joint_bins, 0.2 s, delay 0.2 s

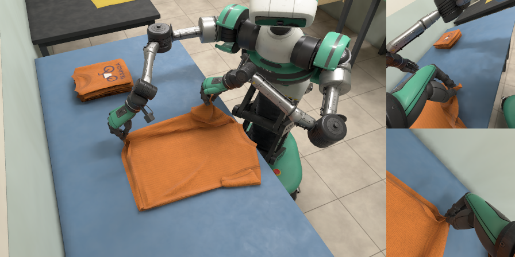R joints 107 47 -88 81 -127 83 -112, 682 -324 852, -6 -10 -99, 82 -57 1, 0, tips 14 42 124, 21 49 125, 3 48 126, -12 47 122, -28 49 109. L joints 86 21 -66 120 73 -70 22, 371 -136 896, -9 -15 -98, -29 95 -12, 0, tips 15 -37 125, 22 -52 126, 8 -53 127, -13 -47 122, -28 -49 109. Torso joints 131. Base. Camera 1213 332 1753, -57 -37 -73, -54 84 0

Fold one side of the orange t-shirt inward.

125 136 129 134 129 122 130 0 128 128 128 128 128 128 128 128 128 128 128 128 128 128 128 131 116 117 125 117 125 137 0 128 128 128 128 128 128 128 128 128 128 128 128 128 128 128 128 128 128 128
